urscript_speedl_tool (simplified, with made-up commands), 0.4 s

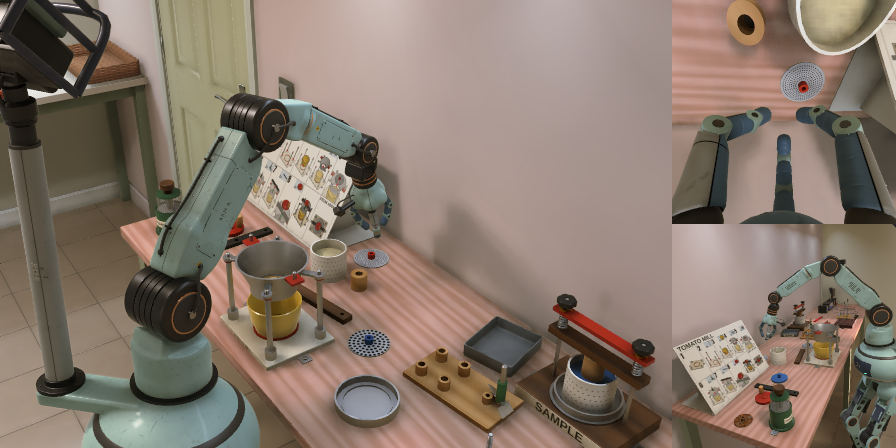R 95 909 1606, 19 95 23, -12 -21 97, 34, tips 0 -25 146, 21 12 147, -21 12 147. Base. Camera 1043, 0 49 87, 100 0 0

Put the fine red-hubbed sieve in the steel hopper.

speedl(in_tool([0.020, 0.046, 0.133, 0.32, 0.39, -0.25]), a=5)
rq_move(194)
set_thumb([0.000, 0.000, 0.000])
set_index([0.000, 0.000, 0.000])
set_middle([0.000, 0.000, 0.000])
set_base([0.000, 0.000, 0.000])
